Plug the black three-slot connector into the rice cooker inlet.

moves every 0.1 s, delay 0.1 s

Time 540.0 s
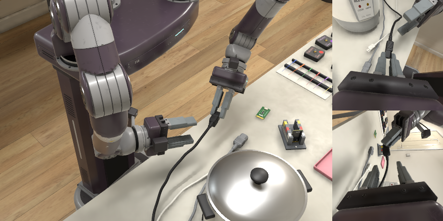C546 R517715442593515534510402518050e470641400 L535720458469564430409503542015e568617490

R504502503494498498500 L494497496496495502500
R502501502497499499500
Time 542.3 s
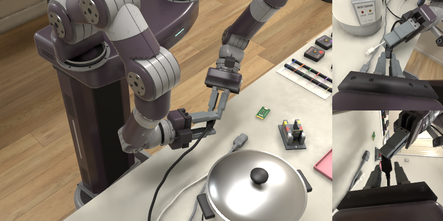C546 R532716450592515537506403524038e492642414 L533719456472560425407503537015e567620487

R499500501500500500462
hold
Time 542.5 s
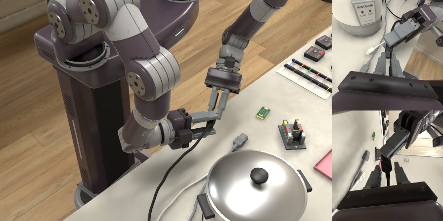C546 R532716450592515537506403524038e492642414 L533719456472560425407503537015e567620487

hold
hold
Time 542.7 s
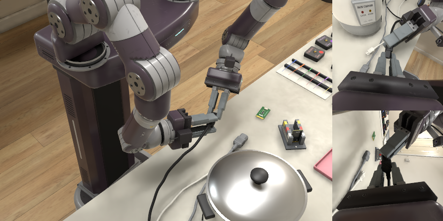C546 R532716450592515537506403524025e492642414 L533719456472560425407503537015e567620487

hold
hold
L500500500500500500540
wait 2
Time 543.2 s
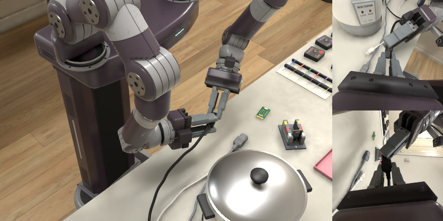C546 R532716450592515537507403524025e492642414 L533719456472560425407503537019e567620487

L499499501
L499498502
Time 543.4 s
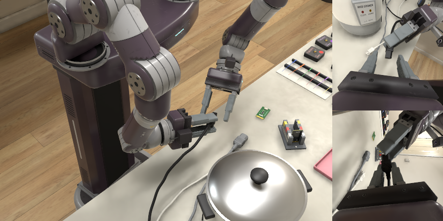C546 R532716451592515537506403524025e492642414 L533720456472560425407503537055e567620487

hold
L501495506
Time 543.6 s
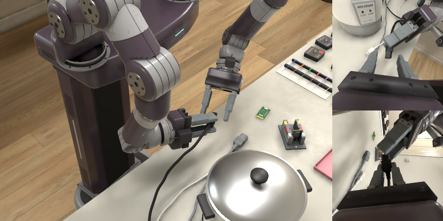C546 R532716451592515537506403524025e492642414 L533719456472560425407503537055e567620488

L503490512
R499499499501501500500 L506483520500501499500
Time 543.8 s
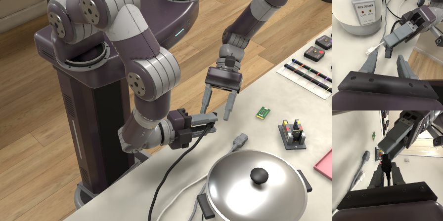C546 R532716450592515537506403524025e492642414 L533719457472560425407503537055e567619489

R497499496504503502500 L509478528502504499500
R494500492508506504500 L510475532505508498500
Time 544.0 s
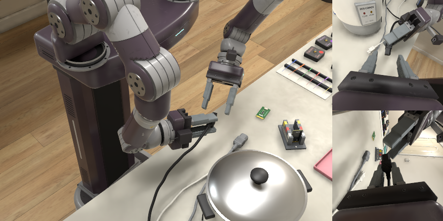C546 R532716450592515537507403523025e492642414 L534715461472560425407504537055e570616494

R493500489511508505500 L509477532507511497500
R492501486513509505500 L507481529508513496500
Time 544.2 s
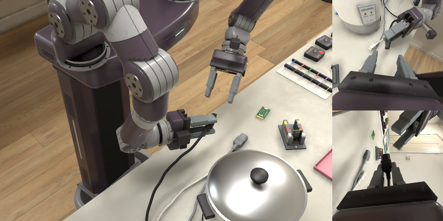C546 R531716449593516534510402518025e491642412 L537710468470563429409503542055e572608503

R491501484514509506500 L505485523508512497500
R490501484514510507500 L504489517507510497500
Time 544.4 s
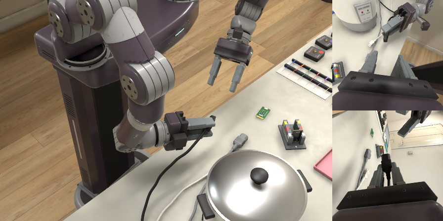C546 R529717446594517529515401507025e489643410 L539706475466568435413504550055e572600509

R491501485514510507500e487496493 L503492512505507498500e494488502
R491502485514510506500 L501495508503504499500e494490503
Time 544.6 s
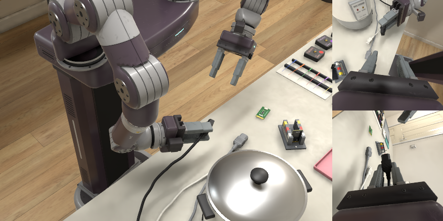C546 R527717442595519524520402496025e486642408 L540704479463572441417503556055e570594511

R491502485514511506500 L500498504
R490502485515511507500
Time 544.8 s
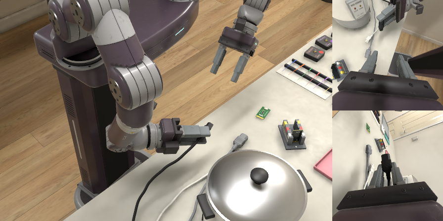C546 R526717439596521519524404484025e483642406 L540703480462573444419502558055e569592512

R490502484514510506500
R490503484514510506500
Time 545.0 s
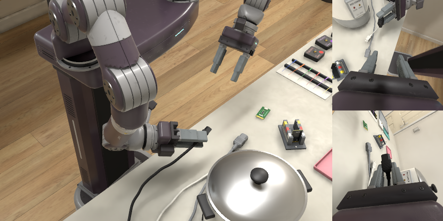C546 R524718436596524514527408471025e480641405 L540703480462574444419502559055e568592512

R490503484514511506500
R490502484514511506500
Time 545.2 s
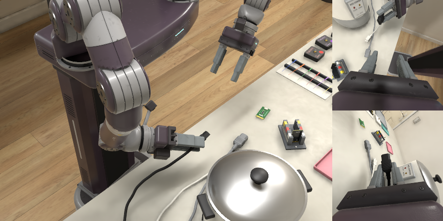C546 R522719432596527510529413460025e478640402 L540703480461574444419502559055e568592512

R490503483514511506500
R490503483514511506500
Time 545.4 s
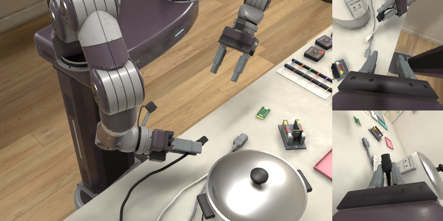C546 R520719429595531505529419448025e475639400 L540703480461574444419502559055e568592512

R490504483514511506500
R490504483514512506500
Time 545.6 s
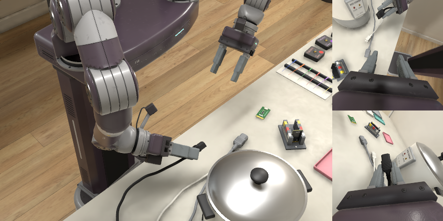C546 R518720425594535500528427438025e473638399 L540703480461574444419502559055e569592512

R490504483513512505500
R489505482513512505500
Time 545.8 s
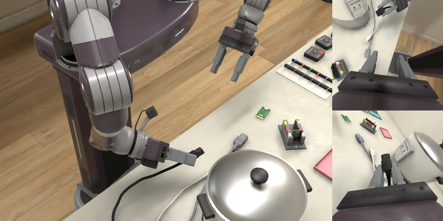C546 R516721421592539496525435428025e471636397 L540703480461574444419502559055e568592512

R489505482514512505500
R490505482513512506500
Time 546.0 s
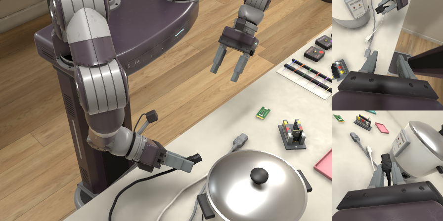C546 R514722417590543492520443420025e469635396 L540703480461574444419502559055e568592512

R490505483513511506500
R490505483513512506500
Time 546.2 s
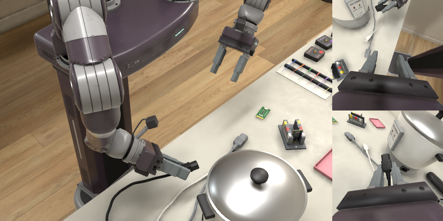C546 R511724413587548489515453413025e467633395 L540703480461574444419502559055e568592512

R490506482514512505500
R491506482514512505500
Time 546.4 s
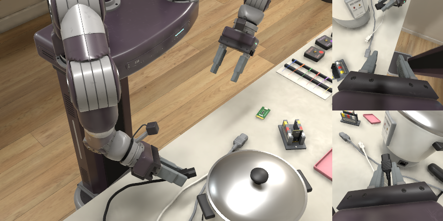C546 R509725410584553487509462408025e466630394 L540703480461574444419502559055e568592512

R492507483513512506500
R493507484513511506500
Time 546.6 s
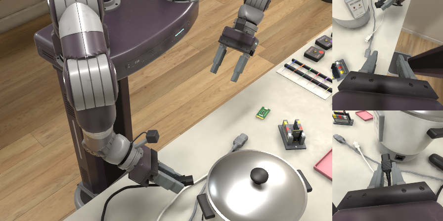C546 R508727406581557485502473404025e465628392 L540703480461574444419502559055e568592512

R494508484513511506500
R496509486512510505500
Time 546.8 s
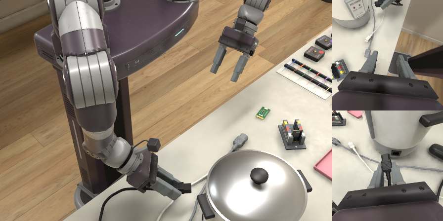C546 R506728402577562485495482402025e466626392 L540703480461574444419502559055e568592512

R498509488510509504500
R500507491508507503500
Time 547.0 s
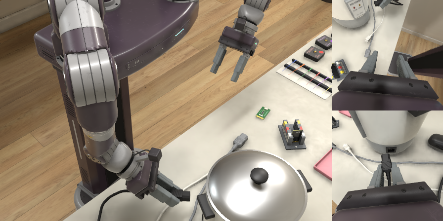C546 R505730399573567485488491401025e466625391 L540703480461574444419502559055e568592512

R500505494506504503500
R500503497504502502500
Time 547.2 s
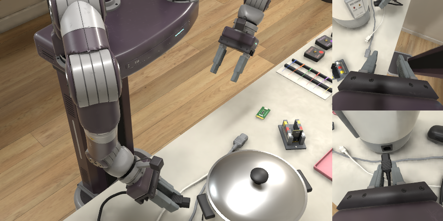C546 R505732397570569485483497402025e468625391 L540703480461574444419502559055e568592512

hold
R500499500500501500500
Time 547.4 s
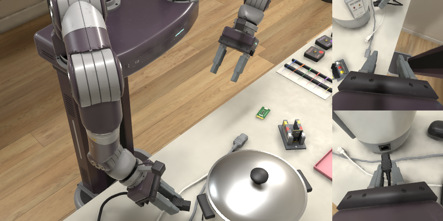C546 R505733396569571487481500402025e468625391 L540703480461574444419502559055e568592512

hold
hold
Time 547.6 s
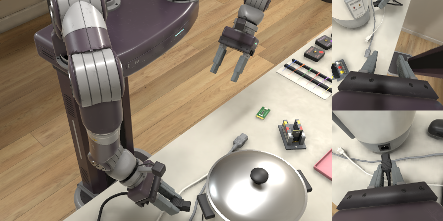C546 R506733396569571486480500402025e469625391 L540703480461574444419502559055e568592512

R505503500
R510507499
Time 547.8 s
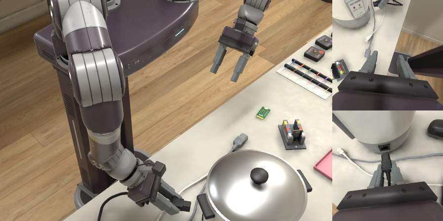C546 R506733396569571486480500402025e469625391 L540703480461574444419502559055e568592512

R513507498500500501500
R512505498
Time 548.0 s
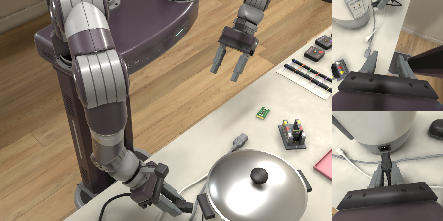C546 R508735395569571486480500402025e471626391 L540703480462574444419502559055e568592512

R509502499
R505500500
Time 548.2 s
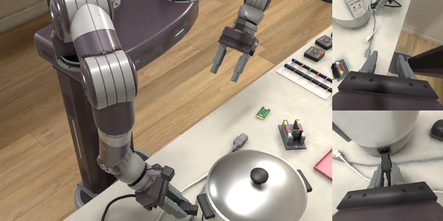C546 R511736395568572486480500402025e474627392 L540703480461574444419502559055e568592512

R502499500
hold
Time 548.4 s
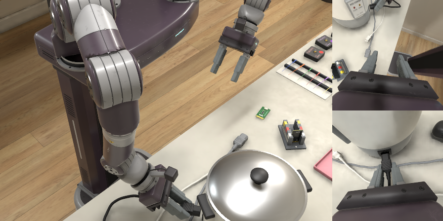C546 R512737394568572486480500402025e476627392 L540703480461574444419502559055e568592512

hold
hold
R501500501
